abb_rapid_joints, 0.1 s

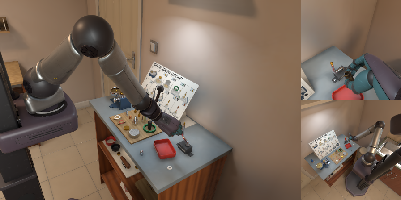R joints 69 54 44 118 32 -34 -10, 514 -239 143, 47 24 -85, 38 -92 -5, 15, tips 15 31 124, 23 60 125, 6 61 125, -10 42 56, -22 42 51. Torso joints 833. Base. Camera -29 -757 713, 53 69 -49, 81 -58 6
MoveAbsJ [69.2,54.0,43.7,117.8,32.2,-34.3,-9.9], vmax, fine, tool0;
g_MoveTo 15.3;
Set_thumb [15.2,30.5,124.0];
Set_index [23.5,60.3,125.3];
Set_middle [6.0,61.4,124.9];
Set_ring [-10.4,42.3,55.8];
Set_little [-22.1,41.8,50.7];
Set_torso [832.8];
Set_base [0.0,0.0,0.0];

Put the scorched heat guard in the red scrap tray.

MoveAbsJ [62.5,57.4,36.4,117.8,33.8,-38.9,-17.2], vmax, fine, tool0;
g_MoveTo 0.8;
Set_thumb [16.1,39.1,121.8];
Set_index [22.6,55.0,123.6];
Set_middle [6.6,58.4,123.9];
Set_ring [-10.7,42.5,55.7];
Set_little [-21.7,41.8,50.6];
Set_base [-0.1,0.0,0.0];
